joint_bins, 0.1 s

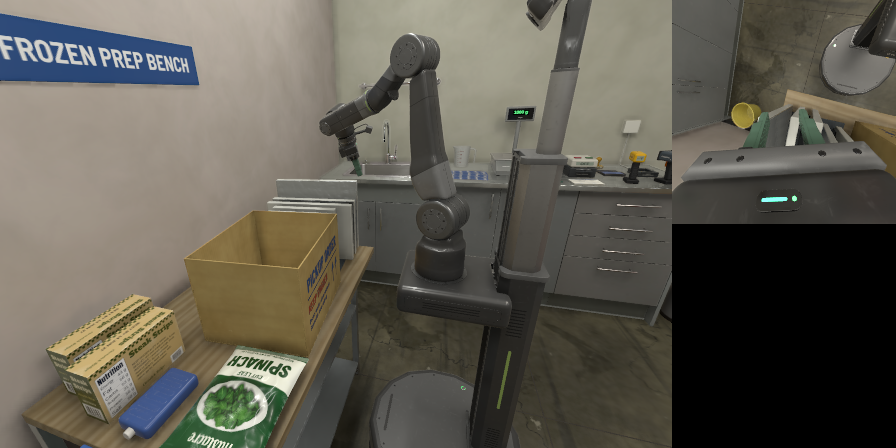R joints 23 21 89 -21 76 -34, 391 -292 379, -22 -29 -93, -33 92 -21, 42. Torso joints 539. Base. Camera 60 890 650, 32 -87 -38, -94 -33 -5

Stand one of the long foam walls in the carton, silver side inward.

127 130 121 140 125 130 97 128 128 128 128
